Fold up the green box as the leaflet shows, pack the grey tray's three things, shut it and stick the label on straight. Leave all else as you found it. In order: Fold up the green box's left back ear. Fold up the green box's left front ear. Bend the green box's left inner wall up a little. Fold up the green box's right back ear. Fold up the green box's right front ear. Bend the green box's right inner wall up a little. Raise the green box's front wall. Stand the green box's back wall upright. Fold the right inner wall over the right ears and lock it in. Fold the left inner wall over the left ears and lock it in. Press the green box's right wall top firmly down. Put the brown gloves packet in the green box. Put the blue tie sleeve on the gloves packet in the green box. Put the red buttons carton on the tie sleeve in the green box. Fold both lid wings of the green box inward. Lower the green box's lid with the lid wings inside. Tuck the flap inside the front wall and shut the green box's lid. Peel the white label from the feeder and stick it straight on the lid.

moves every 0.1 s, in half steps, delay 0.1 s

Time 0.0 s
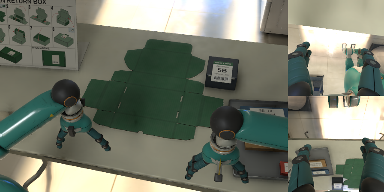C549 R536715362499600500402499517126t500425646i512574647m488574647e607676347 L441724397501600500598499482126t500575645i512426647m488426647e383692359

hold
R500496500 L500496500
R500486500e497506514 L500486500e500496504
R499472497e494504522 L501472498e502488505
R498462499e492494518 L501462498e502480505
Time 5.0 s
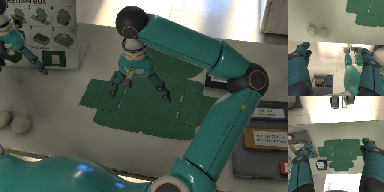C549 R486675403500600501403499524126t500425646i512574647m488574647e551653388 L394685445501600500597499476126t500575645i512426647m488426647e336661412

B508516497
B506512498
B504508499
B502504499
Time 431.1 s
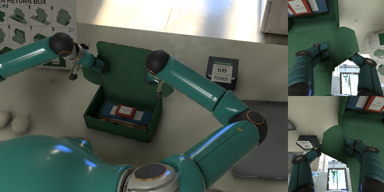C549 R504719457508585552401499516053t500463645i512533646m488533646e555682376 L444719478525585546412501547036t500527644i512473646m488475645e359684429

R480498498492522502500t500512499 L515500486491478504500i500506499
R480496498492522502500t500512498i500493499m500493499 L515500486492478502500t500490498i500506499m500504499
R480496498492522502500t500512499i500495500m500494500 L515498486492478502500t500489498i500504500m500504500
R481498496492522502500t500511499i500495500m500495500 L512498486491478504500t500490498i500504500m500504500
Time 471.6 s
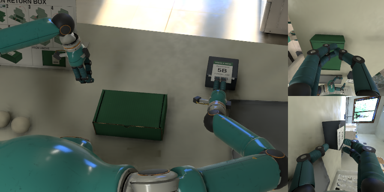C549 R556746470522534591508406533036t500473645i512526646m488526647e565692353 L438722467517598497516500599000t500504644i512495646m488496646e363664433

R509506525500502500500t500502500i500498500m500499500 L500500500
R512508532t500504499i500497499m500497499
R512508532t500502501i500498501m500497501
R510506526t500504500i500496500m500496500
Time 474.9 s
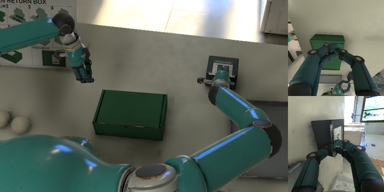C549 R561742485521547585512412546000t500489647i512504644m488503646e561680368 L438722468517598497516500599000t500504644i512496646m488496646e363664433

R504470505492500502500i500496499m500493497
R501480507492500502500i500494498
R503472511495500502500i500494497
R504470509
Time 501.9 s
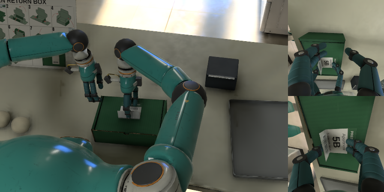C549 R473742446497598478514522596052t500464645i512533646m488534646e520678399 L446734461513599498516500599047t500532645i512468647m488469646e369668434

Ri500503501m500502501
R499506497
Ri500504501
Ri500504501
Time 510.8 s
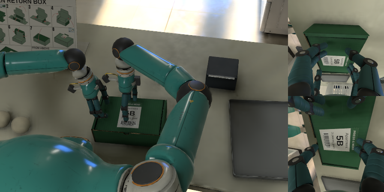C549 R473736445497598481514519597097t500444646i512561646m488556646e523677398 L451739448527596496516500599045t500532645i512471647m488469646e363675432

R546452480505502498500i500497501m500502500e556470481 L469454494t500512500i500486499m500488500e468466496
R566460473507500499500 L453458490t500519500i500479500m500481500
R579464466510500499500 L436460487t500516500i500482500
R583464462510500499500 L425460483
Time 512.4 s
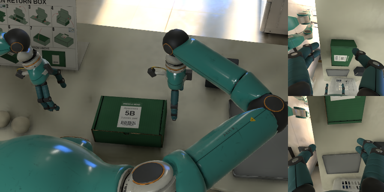C549 R513712428500600500515500599106t500438646i512561647m488560646e562663371 L417714440528596496516500599085t500552645i512449647m488449647e331656418

hold
hold
hold
hold
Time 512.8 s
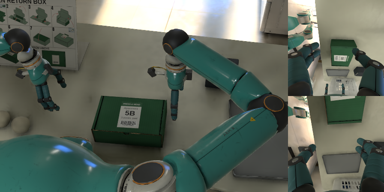C549 R513712428500600500515500599106t500438646i512561647m488560646e562663371 L417714441527596496516500599085t500552645i512449647m488449647e331656418

hold
hold
hold
hold
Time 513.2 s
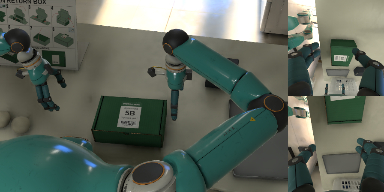C549 R513712428500600500515500599106t500438646i512561647m488560646e562663371 L417714441527596496516500599085t500552645i512449647m488449647e331656418

done
